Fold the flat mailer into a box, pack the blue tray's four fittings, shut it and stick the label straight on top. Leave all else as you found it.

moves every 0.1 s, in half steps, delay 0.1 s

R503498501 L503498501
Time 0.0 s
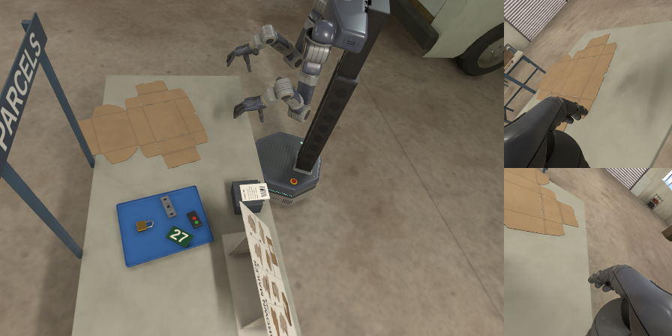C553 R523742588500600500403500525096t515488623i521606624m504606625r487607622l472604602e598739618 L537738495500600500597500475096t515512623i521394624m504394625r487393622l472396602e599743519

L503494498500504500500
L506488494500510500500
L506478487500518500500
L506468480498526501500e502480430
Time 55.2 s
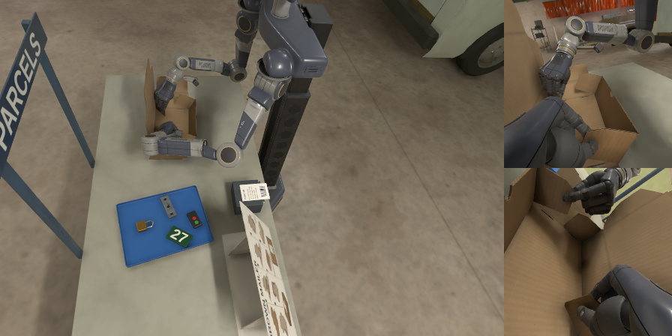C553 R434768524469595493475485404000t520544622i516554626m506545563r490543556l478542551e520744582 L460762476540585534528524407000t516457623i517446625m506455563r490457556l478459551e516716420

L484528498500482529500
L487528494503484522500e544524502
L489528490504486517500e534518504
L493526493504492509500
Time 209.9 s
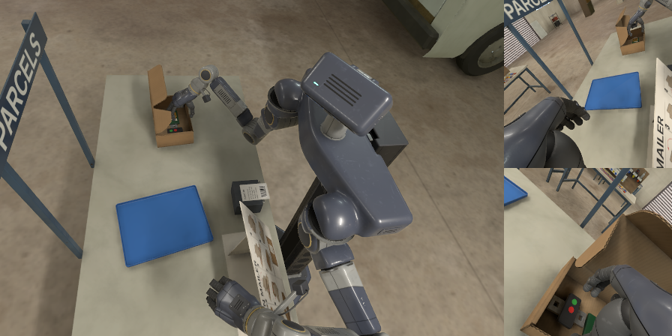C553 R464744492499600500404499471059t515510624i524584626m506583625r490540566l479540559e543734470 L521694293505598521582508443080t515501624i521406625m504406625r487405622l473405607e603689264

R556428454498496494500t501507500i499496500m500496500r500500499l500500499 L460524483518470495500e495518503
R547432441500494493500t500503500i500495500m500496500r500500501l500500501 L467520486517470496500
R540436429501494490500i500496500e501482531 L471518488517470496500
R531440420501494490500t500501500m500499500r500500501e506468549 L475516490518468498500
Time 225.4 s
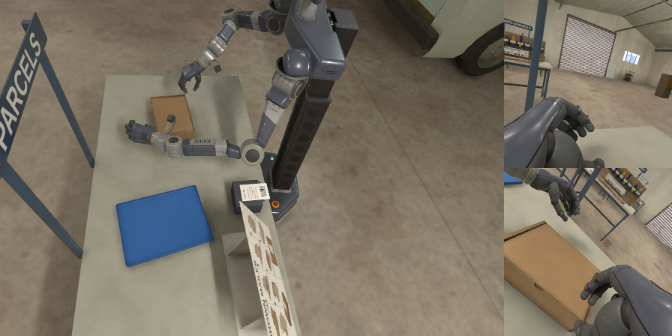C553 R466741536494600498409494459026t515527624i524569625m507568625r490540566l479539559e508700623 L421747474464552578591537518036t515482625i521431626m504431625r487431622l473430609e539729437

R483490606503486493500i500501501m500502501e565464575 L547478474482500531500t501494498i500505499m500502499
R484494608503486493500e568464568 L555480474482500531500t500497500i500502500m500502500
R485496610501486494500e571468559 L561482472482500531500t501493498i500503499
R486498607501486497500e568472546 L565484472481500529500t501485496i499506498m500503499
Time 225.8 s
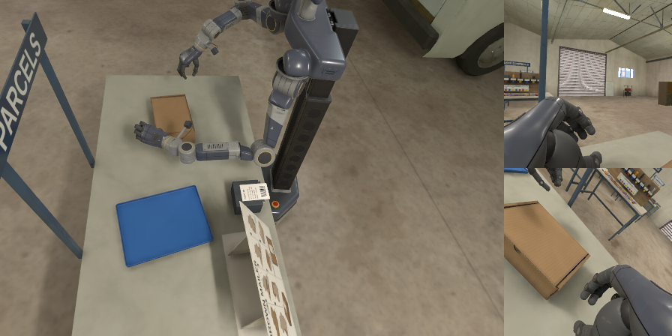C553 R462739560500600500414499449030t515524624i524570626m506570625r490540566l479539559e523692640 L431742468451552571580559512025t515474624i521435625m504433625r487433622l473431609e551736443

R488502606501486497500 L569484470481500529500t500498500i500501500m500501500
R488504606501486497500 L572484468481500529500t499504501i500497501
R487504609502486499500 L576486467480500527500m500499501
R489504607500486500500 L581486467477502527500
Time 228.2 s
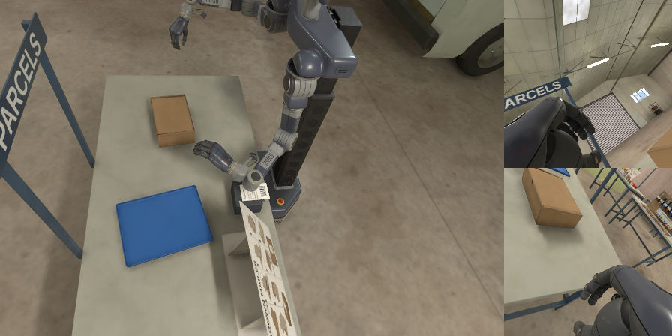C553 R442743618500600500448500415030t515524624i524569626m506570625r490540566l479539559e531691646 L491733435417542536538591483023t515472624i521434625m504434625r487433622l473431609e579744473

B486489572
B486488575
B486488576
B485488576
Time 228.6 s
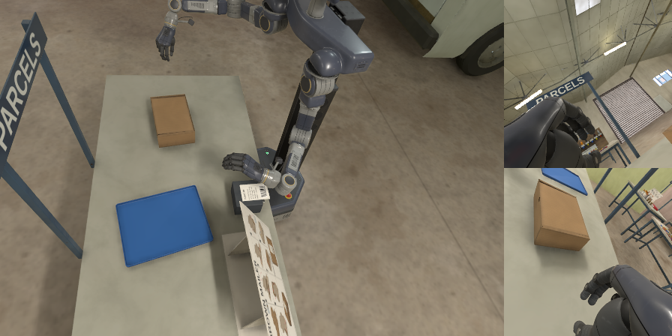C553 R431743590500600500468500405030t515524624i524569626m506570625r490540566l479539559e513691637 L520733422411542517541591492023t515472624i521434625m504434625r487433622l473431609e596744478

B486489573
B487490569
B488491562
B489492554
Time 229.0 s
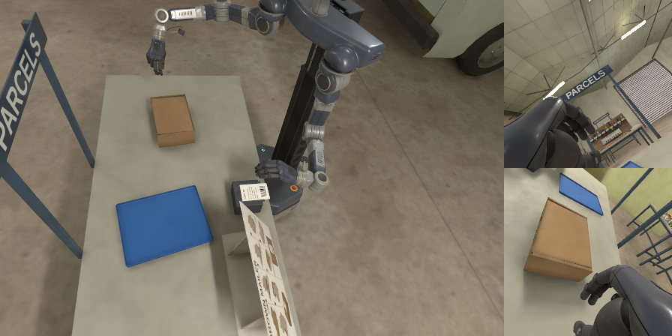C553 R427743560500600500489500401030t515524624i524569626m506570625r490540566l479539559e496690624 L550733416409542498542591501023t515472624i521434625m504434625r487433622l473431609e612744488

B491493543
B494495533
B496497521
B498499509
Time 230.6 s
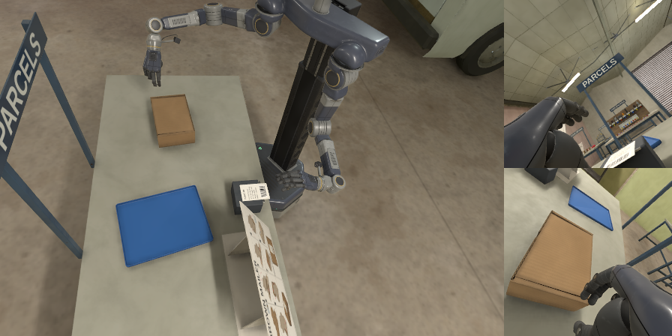C553 R428743543500600500502500400030t515524624i524569626m506570625r490540566l479539559e486690613 L571748415411542483541591508096t515510624i521397625m504396626r487396622l472399604e621744496

hold
hold
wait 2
L503500498
L505502497
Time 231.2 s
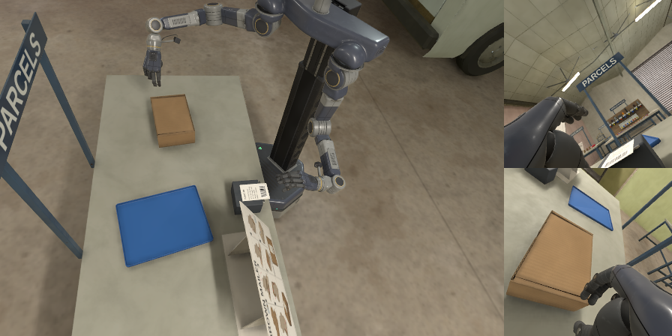C553 R428743543500600500502500400030t515524624i524569626m506570625r490540566l479539559e486690613 L571748415411542483541591507096t515512623i521396625m504394626r488393622l472396602e621744496

hold
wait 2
Ll501502502
Li501498499r500506501
Lm501500500r500531498l501516506
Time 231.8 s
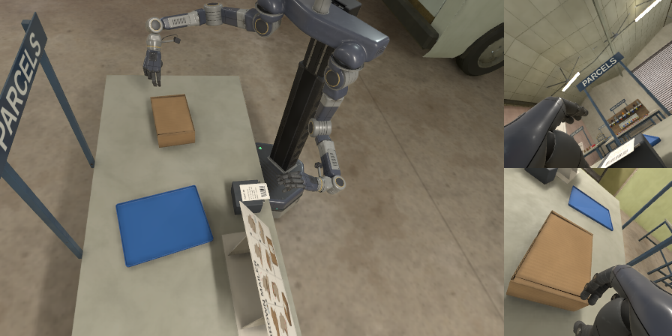C553 R428743543500600500502500400030t515524624i524569626m506570625r490540566l479539559e486690613 L572748415411542483541591507096t515512623i521396625m504394626r488393622l472396602e621744496

Li502498499m502500500r501561475l505548499
Lr502559449l507563473
Li502496499r500535451l505547453
Lr500508468l502519460
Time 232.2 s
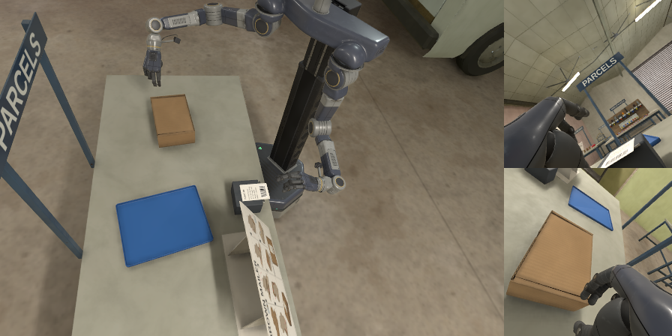C553 R428743543500600500502500400030t515524624i524569626m506570625r490540566l479539559e486690613 L572748415411542483541591507096t515512623i523398626m506394626r489452600l477443602e621744496

Lr500500489l500501481
Lr501500495l500498495
Lt500493502i500508501m500507500r501500497l500499496
L502504499t500488502i500512501m500511500
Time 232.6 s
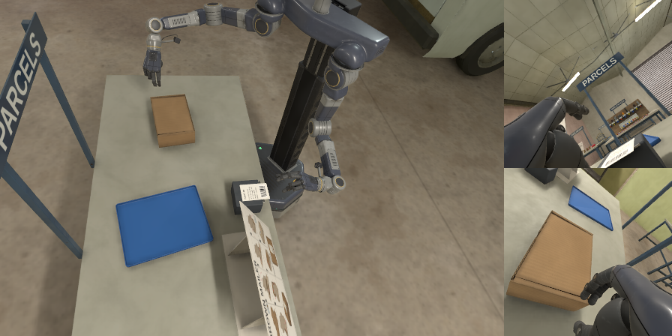C553 R428743543500600500502500400030t515524624i524569626m506570625r490540566l479539559e486690613 L572748415411542483541591507096t515512623i524395624m506394626r489460568l478462562e621744496

L500508500t500489501i500512500m500511500
L498512501t500489500m500511500
L498516501t499491499i500507499m500511500
L497518499t499490500i500512500m500512500
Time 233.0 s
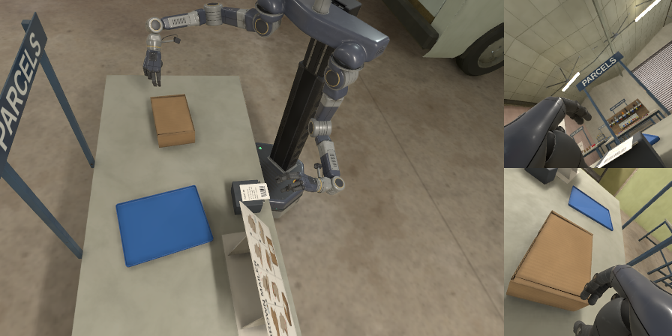C553 R428743543500600500502500400030t515524624i524569626m506570625r490540566l479539559e486690613 L571750415411542483541591507078t516500625i524408625m506406626r490460566l478461559e621744496

L497520499t500488500i500513500m500512500
L496522501t500488500i500512500m500512500
L494522499t500490500i500512500m500512500
L494520499t500491500i500512500m500512500
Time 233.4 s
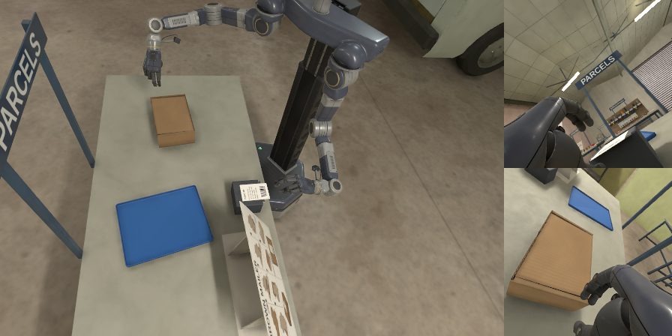C553 R428743543500600500502500400030t515524624i524569626m506570625r490540566l479539559e486690613 L570754415411542484541591507050t515487625i524422625m506421626r490460566l478461559e622744495

L494516499t500491500i500505500m500506500
L493512497t500495500i500502500
L492510498t500497499i500503499m500503499r500499500
L490506499t500498500i500503500m500502500
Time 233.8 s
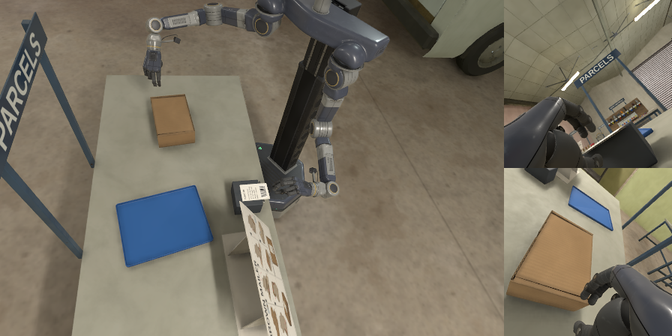C553 R428743543500600500502500400030t515524624i524569626m506570625r490540566l479539559e486690613 L568758414411542483541591507030t515476625i524431625m506431626r490460566l478461559e623744494

L489502498t500497500i500501500m500502500
L489500498t501492499i499502500m500503499r500500499l501500499
L490500499t500499500i500501500m500501500r500500501l501500500
L490500499t500499500i500501500
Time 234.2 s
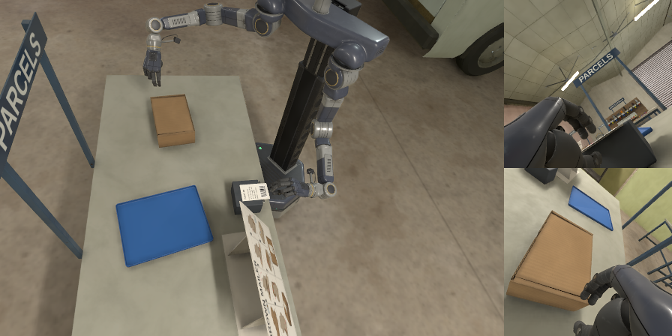C553 R428743543500600500502500400030t515524624i524569626m506570625r490540566l479539559e486690613 L566759414411542483541591507024t515473624i524433625m506434625r490460566l478461559e623744493

L492500498t500502500i500499500r500500501l500500501
L493500497t500501500i500499500m500499500
L493500497
L492500498
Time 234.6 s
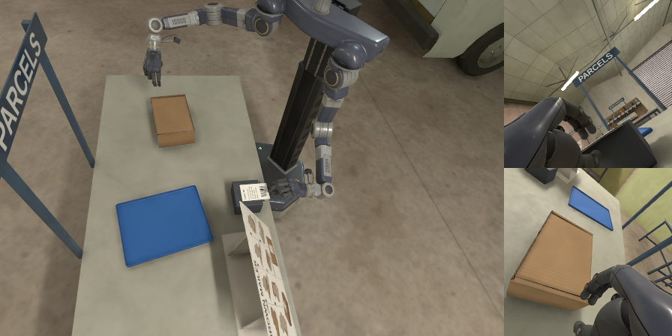C553 R428743543500600500502500400030t515524624i524569626m506570625r490540566l479539559e486690613 L563759413411542484541591507023t515472624i523434625m506434625r490460566l479461560e623744493

L493498500
L493498500
L494498499
L496500498
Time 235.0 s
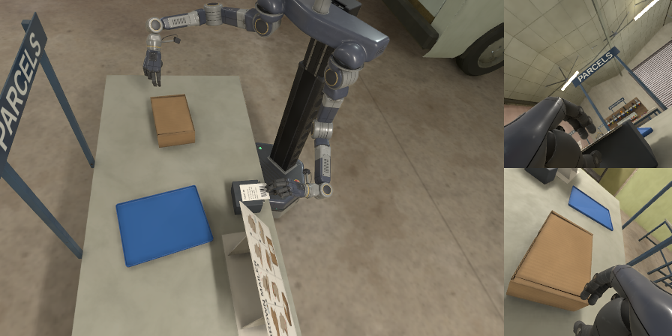C553 R428743543500600500502500400030t515524624i524569626m506570625r490540566l479539559e486690613 L561759413411542483541591507024t515473624i523434625m506434625r490460566l479461560e623744493

L496500498
L497500499
hold
hold
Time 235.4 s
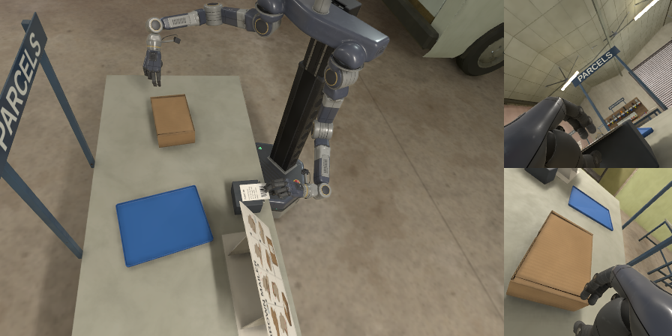C553 R428743543500600500502500400030t515524624i524569626m506570625r490540566l479539559e486690613 L560759413411542483541591507024t515473624i523434625m506434625r490460566l479461560e623744492

Lt500496500i500504500m500505500
hold
Lt500496500i500504500m500505500
Lt500497500i500505500m500505500
Lt500497500m500505500
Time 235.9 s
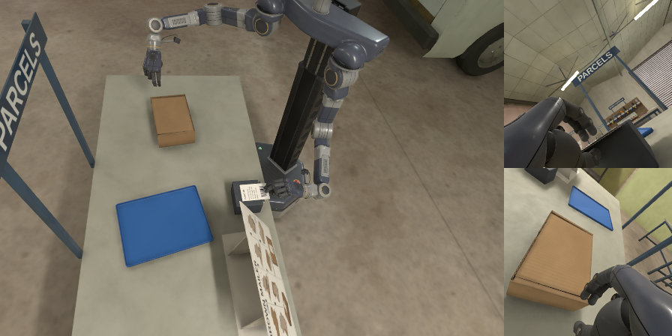C553 R428743543500600500502500400030t515524624i524569626m506570625r490540566l479539559e486690613 L560759413411542483541591507016t515469624i524437625m506438625r490460566l479461560e623744492

Lt500497500i500505500m500505500
Lt500497500i500505500m500505500
Lt500497500i500505500m500505500
Lt500496500i500505500m500505500
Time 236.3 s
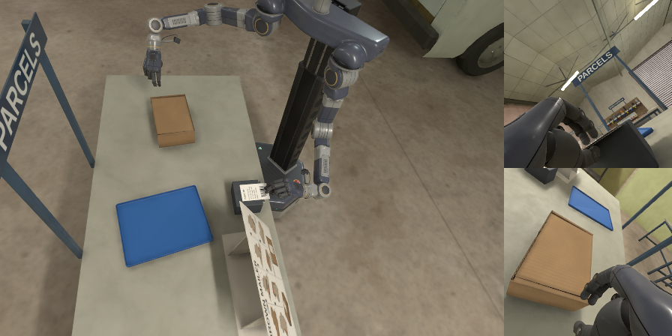C553 R428743543500600500502500400030t515524624i524569626m506570625r490540566l479539559e486690613 L560759413411542483541591507008t515466624i524443625m506444625r490460566l479461560e623744492

Li500505500m500501500
Lt499496500
Lt499496500i500500499
L500500500t500498500i499503499m500503499
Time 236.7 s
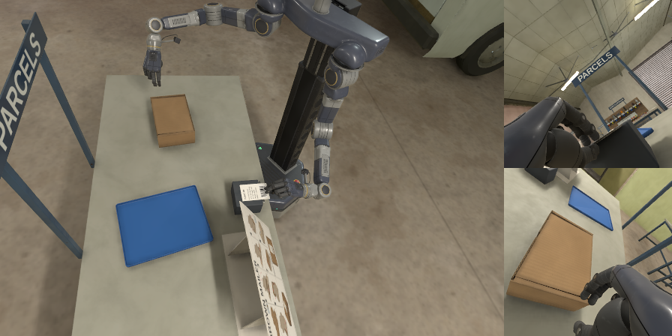C553 R428743543500600500502500400030t515524624i524569626m506570625r490540566l479539559e486690613 L560759413411542483541591507001t515462624i524447626m506446626r490460566l479461560e623744492

L500500500t500493498i498506498m500506498r500500498l500500499
Lt501489495i498509497m500508496r500500497l501500497
Lt501486495i498509497
Lr500500497
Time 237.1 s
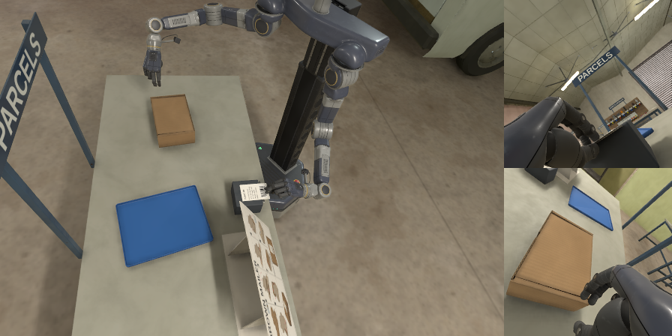C553 R428743543500600500502500400030t515524624i524569626m506570625r490540566l479539559e486690613 L560759413411542483541591507000t515462624i524448626m506447626r490460564l479461558e623744492

Li498507497r500500497l501500497
hold
Lr500500497
Lr500500497l500500498
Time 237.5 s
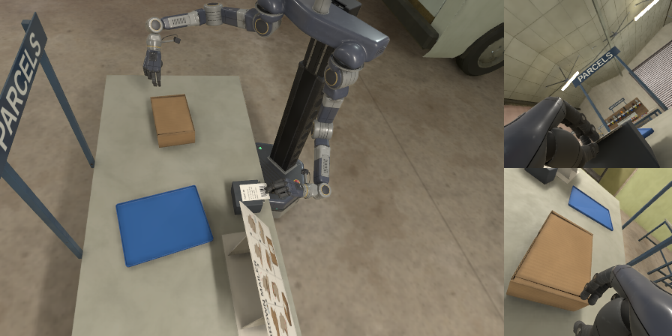C553 R428743543500600500502500400030t515524624i524569626m506570625r490540566l479539559e486690613 L560759413411542483541591507000t515461624i524448625m507447625r491460561l480461555e623744492

Lm499507497l500500498
Lr500499497
Ll500499499
hold
hold
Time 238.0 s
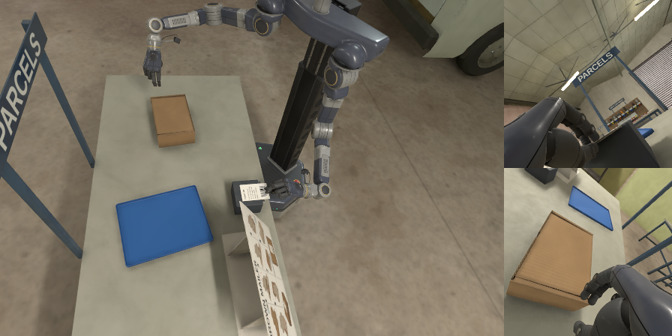C553 R428743543500600500502500400030t515524624i524569626m506570625r490540566l479539559e486690613 L560759413411542483541591507000t515461624i524448625m506448625r491459557l479460552e623744492

L503496501t502487495r499499499l500499499
L503490501
L503482501
L506474501
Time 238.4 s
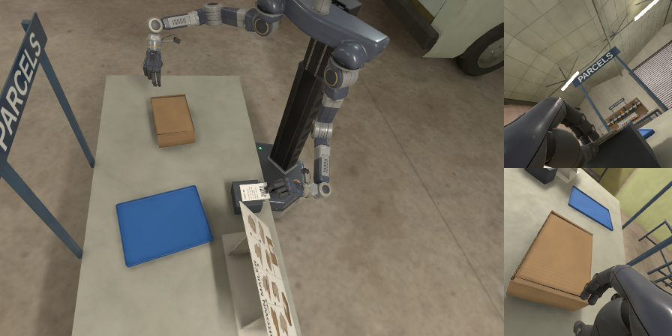C553 R428743543500600500502500400030t515524624i524569626m506570625r490540566l479539559e486690613 L560758413411542483541591507000t515460624i523448625m506448625r490458557l479459551e623744492

L508466502r500498499l500499499
L511462502
L510458501
L510452501
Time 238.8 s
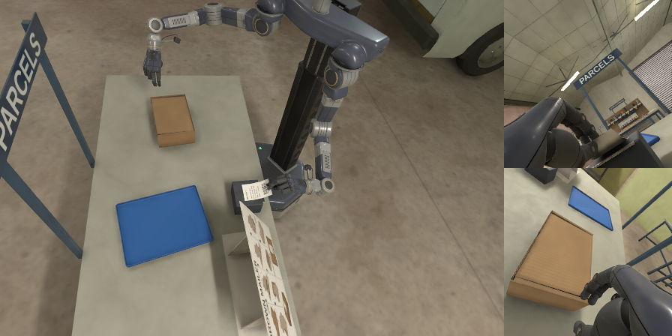C553 R428743543500600500502500400030t515524624i524569626m506570625r490540566l479539559e486690614 L561751413411542483541591507000t515459623i523448625m506448625r490457556l478458551e622744494

L508452502
L508454502
L508462502
L507474503
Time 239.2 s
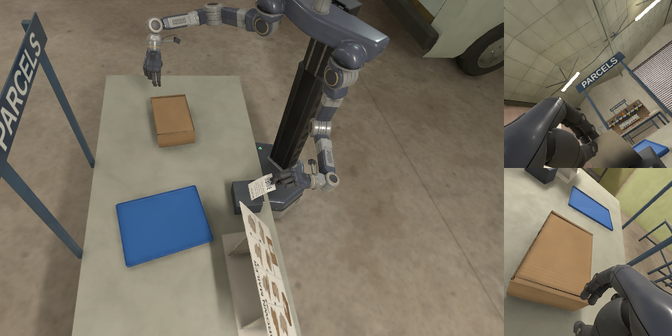C553 R428743543500600500502500400030t515524624i524569626m506570625r490540566l479539559e486690613 L562740413411542483542591507000t515459623i523448625m506448625r490457556l478458551e621744495

L504486502
hold
hold
hold
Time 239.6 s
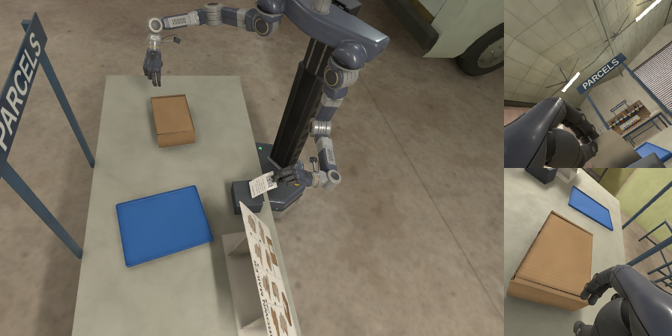C553 R428743543500600500502500400030t515524624i524569626m506570625r490540566l479539559e486690613 L563738413411542483541591507000t515459623i523448625m506448625r490457556l478458551e621744496

L482492502501502497500
L458482506501506494500
L433470510502510492500
L415462517501510490500
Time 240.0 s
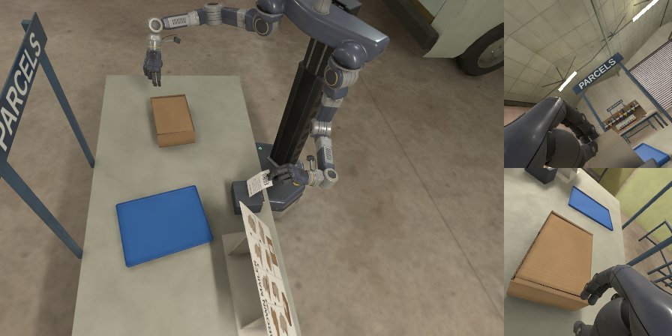C553 R428743543500600500502500400030t515524624i524569626m506570625r490540566l479539559e486690613 L556736414412545486544589507000t515459623i523448625m506448625r490457556l478458551e622744495

L408462527501510487500e516498473
L405464538501508487500e514498474
L408466545501506490500
L412470555499504491500
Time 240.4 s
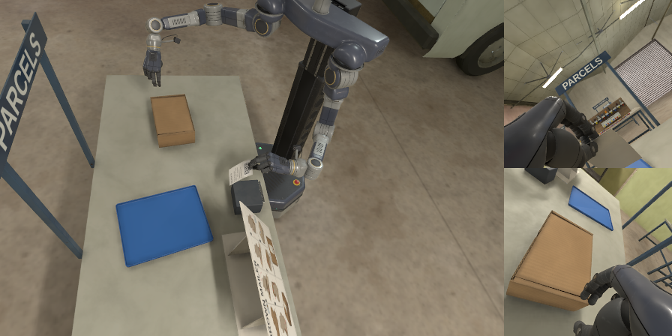C553 R428743543500600500502500400030t515524624i524569626m506570625r490540566l479539559e486691614 L536728421416553493553585504000t515459623i523448625m506448625r490457556l478458551e625744489

L415474564499500491500
L417478571499500491500
L423482576498498494500
L427486578498496494500
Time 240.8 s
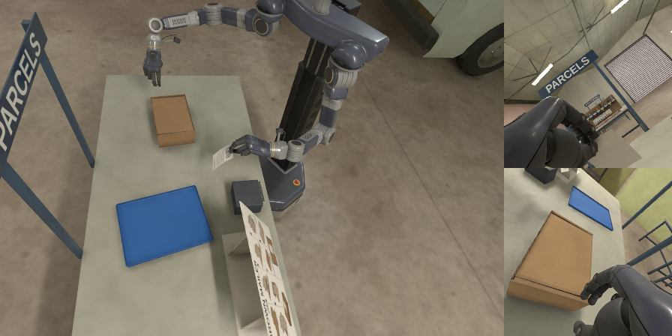C553 R428743543500600500502500400030t515524624i524569626m506570625r490540566l479539559e486691614 L517723435420559494559581503000t515459623i523448625m506448625r490457556l478458551e624744486

L430492583498494497500
L431494585497494499500
L436498585497494499500
L440500584497492499500
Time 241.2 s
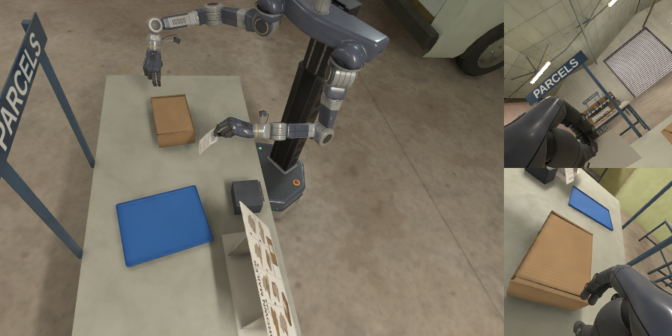C553 R428743543500600500502500400030t515524624i524569626m506570625r490540566l479539559e486691614 L501722453422561490561579504000t515459623i523448625m506448625r490457556l478458551e621744487

L447502580498492501500
L453506574498494504500
L456508569499494506500
L459508565499494506500
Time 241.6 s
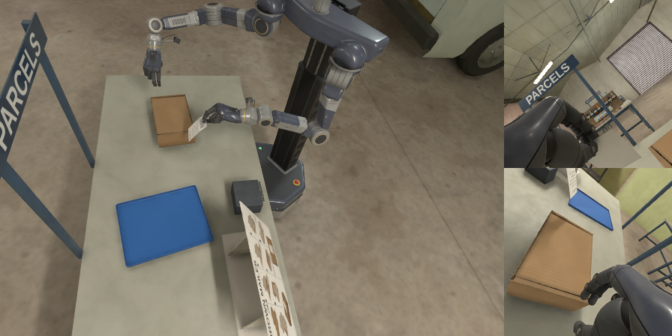C553 R428743543500600500502500400030t515524624i524569626m506570625r490540566l479539559e486691614 L489723470422560485560580506000t515459623i523448625m506448625r490457556l478458551e617744486

L459508565499494506500
L460510564499494506500
L462512563498494508500
L462512563499494510500
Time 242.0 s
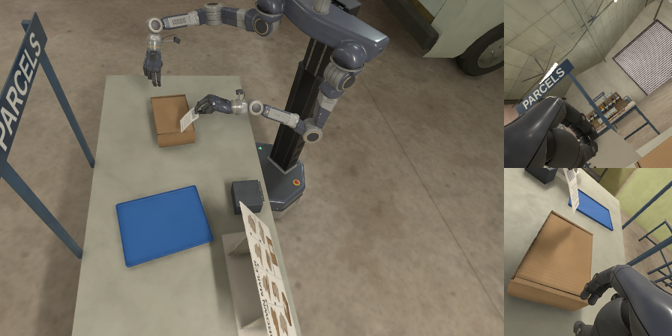C553 R428743543500600500502500400030t515524624i524569626m506570625r490540566l479539559e486691614 L480725483420557481557582508000t515459623i523448625m506448625r490457556l478458551e610744489

L459514565499494510500
L455516570499492513500
L449520576498492516500
L444524579499494520500
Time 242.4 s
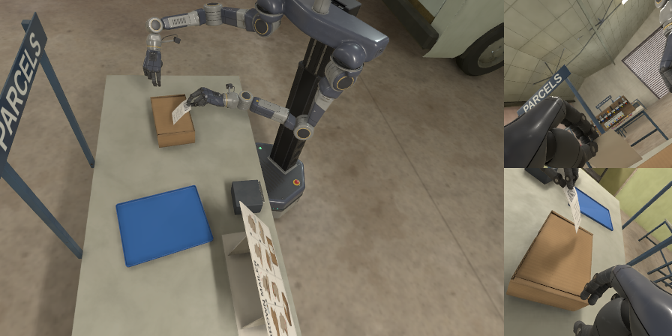C553 R428743543500600500502500400030t515524624i524569626m506570625r490540566l479539559e486691614 L470729498417551476550586510000t515459623i523448625m506448625r490457556l478458551e601743492

L446526575499494520500
L457522562499496517500
L471516543500498514500
L487508520
